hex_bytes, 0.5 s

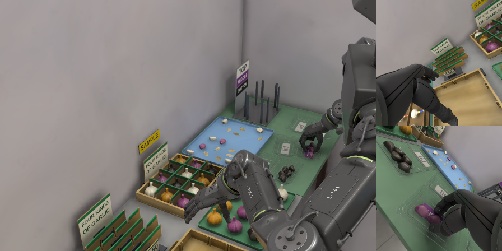R 430 1017 1502, 0 100 1, -96 0 28, 24, tips 12 21 105, 20 57 106, 5 57 106, -8 33 55, -18 33 50. L 30 835 933, 0 100 0, 98 0 -22, 81, tips 13 10 103, 18 -89 104, 3 -90 105, -11 -90 102, -24 -88 86. Base. Camera 1033, -1 52 86, 100 3 0

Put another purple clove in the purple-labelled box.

875A5365A7E581493A8F77FE7BD8018008468008008458008008008008008008007FE8057FE800800800000800800800800800800800800800800800800800800800800800800
